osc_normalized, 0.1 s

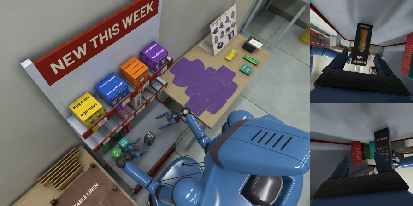R 491 -133 786, 50 76 -42, -85 52 -7, 73. L 460 69 795, 0 -90 -44, 100 0 0, 79. Base. Camera 191 387 2160, 28 -40 -87, -74 -67 7

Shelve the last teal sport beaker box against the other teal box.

[0.000, 0.000, 0.000, 0.000, 0.000, 0.000, -0.55, -0.002, -0.040, -0.021, 0.000, 0.000, 0.000, -0.67, 0.000, 0.000, 0.000]
